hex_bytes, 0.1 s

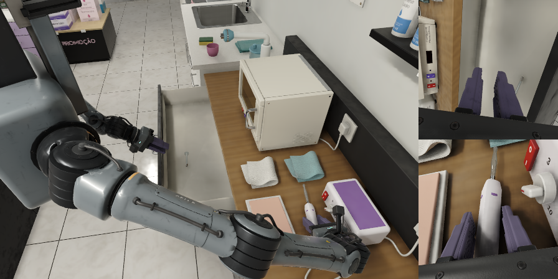R 312 821 471, -12 59 80, 99 0 14, 39. L -218 791 803, 79 61 6, -61 79 -4, 20. Base. Camera 1700, -3 68 73, 100 4 0

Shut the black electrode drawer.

80080080080080080079073E8C177D7F27D47E9D4F800800800
